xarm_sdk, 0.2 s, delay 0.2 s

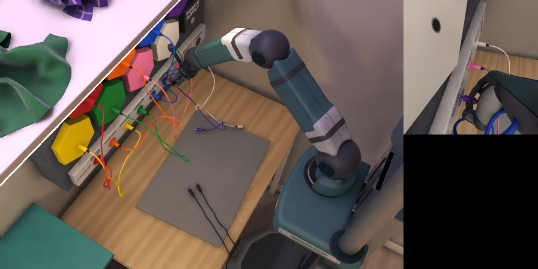R 708 -135 301, 56 47 -68, -9 -79 -61, 1, tips 17 35 107, 19 57 108, 7 45 63. Base. Camera 95 681 1493, 27 -48 -83, -86 -51 1
arm.set_servo_cartesian([707.7, -134.8, 300.8, -138.1, -23.7, -26.3])
arm.set_gripper_position(5)
arm.move_thumb(16.9, 35.4, 106.5)
arm.move_index(18.5, 56.7, 107.6)
arm.move_middle(6.6, 45.1, 63.2)
base.move(0.0, 0.0, 0.0)

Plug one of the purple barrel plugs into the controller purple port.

arm.set_servo_cartesian([718.7, -134.7, 301.8, -138.1, -23.7, -26.3])
arm.set_gripper_position(0)
arm.move_thumb(20.0, 54.9, 94.4)
arm.move_index(22.4, 39.2, 95.9)
arm.move_middle(6.6, 45.2, 63.2)
base.move(0.1, 0.0, 0.0)
